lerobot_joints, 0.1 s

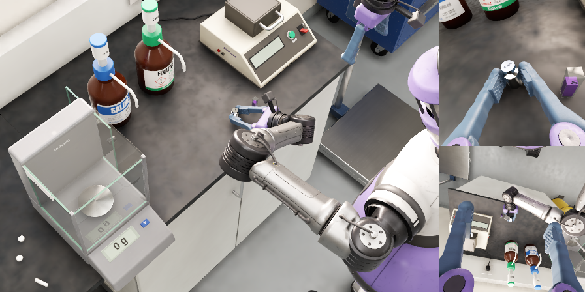R joints 162 0 -111 61 -18 111 -119, 308 10 510, 0 0 -100, 0 100 0, 100. L joints 94 8 -126 99 -155 88 128, 586 75 24, 90 23 -37, 24 -97 0, 20. Torso joints 218. Camera -91 896 1541, 36 -40 -85, -71 -70 3
{"right_j1.pos": 161.8, "right_j2.pos": 0.0, "right_j3.pos": -111.5, "right_j4.pos": 61.0, "right_j5.pos": -18.2, "right_j6.pos": 111.0, "right_j7.pos": -119.2, "right_grip.pos": 100, "left_j1.pos": 94.3, "left_j2.pos": 7.7, "left_j3.pos": -125.9, "left_j4.pos": 99.0, "left_j5.pos": -155.3, "left_j6.pos": 88.5, "left_j7.pos": 127.8, "left_grip.pos": 20, "t1.pos": 217.8}

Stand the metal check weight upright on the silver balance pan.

{"right_j1.pos": 161.8, "right_j2.pos": 0.1, "right_j3.pos": -111.5, "right_j4.pos": 61.2, "right_j5.pos": -18.2, "right_j6.pos": 110.8, "right_j7.pos": -119.1, "right_grip.pos": 100, "left_j1.pos": 95.0, "left_j2.pos": 8.3, "left_j3.pos": -126.1, "left_j4.pos": 99.6, "left_j5.pos": -154.2, "left_j6.pos": 89.2, "left_j7.pos": 128.4, "left_grip.pos": 0, "t1.pos": 218.6}
